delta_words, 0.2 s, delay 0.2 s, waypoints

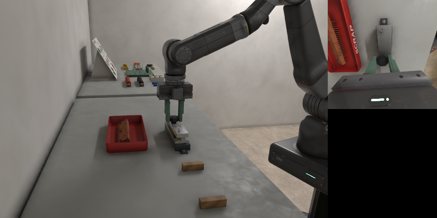R 39 312 844, 0 100 0, 98 0 21, 32. Base. Camera 391, 0 31 95, 100 -2 0

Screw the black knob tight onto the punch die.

R right 1 down 1 cw 53 close 12 B500500500
